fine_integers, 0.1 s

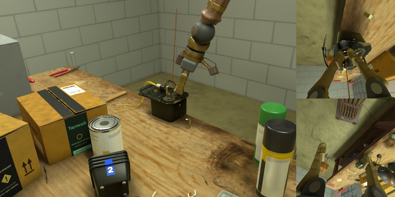R 363 21 379, 0 0 -100, 0 100 0, 100. L 559 288 101, 36 2 -93, -5 100 0, 9. Camera 322 1119 468, 36 -83 -42, -93 -37 -6
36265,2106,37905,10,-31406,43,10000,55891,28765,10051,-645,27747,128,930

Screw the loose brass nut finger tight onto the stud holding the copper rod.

36284,2128,37871,12,-31411,36,10000,55921,28985,9981,2469,27688,-481,810
